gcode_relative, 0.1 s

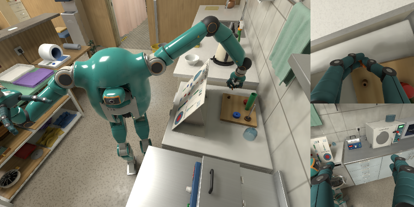R 330 -278 372, 54 76 -37, 80 -60 -6, 126, tips 0 -75 146, 12 74 147, -12 74 147. L 18 766 70, -31 16 -94, 72 68 -12, 0, tips 0 8 145, 12 -3 145, -12 -12 147. Base. Camera 791 148 777, -71 6 -70, 15 99 -7

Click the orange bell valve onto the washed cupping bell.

T2 G91 G1 X1.7 Y-0.3 Z0.6 A0.4 B1.0 C0.1 S0.0
T2 M100 (thumb) 0.0 0.9 0.5
T2 M100 (middle) 0.0 1.1 -1.0
